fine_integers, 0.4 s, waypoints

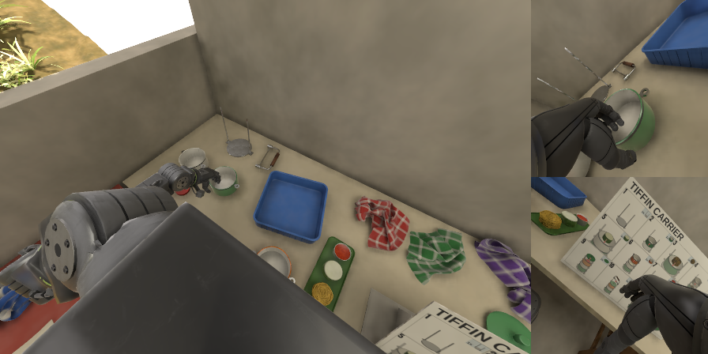R 59 -400 917, 0 0 -100, 100 0 0, 81, tips 13 -10 103, 18 89 104, 3 90 105, -11 90 102, -24 88 86. L 300 434 867, 1 0 -100, -100 -8 -1, 40, tips 13 -13 105, 18 -66 106, 3 -65 105, -10 -66 102, -23 -68 92. Base. Head 35 55. Camera 109 41 1476, 47 33 -82, 57 -82 0
5850,-39996,91692,-22212,-22210,8,8060,1254,-1037,10329,1774,8901,10427,331,8964,10528,-1054,8992,10217,-2366,8785,8575,30039,43376,86683,-23081,21233,-39,3973,1260,-1312,10458,1765,-6553,10557,341,-6537,10490,-1043,-6595,10221,-2326,-6836,9175,0,0,0,6103,9601

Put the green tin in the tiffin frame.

5854,-40001,91678,-22206,-22204,11,8060,1252,-1034,10330,1776,8898,10428,330,8961,10529,-1056,8989,10218,-2367,8783,8577,30116,43346,83725,-23046,21390,-11,4009,1276,-1334,10469,1762,-6572,10559,342,-6623,10533,-1046,-6576,10218,-2315,-6768,9165,10,2,0,6096,9601
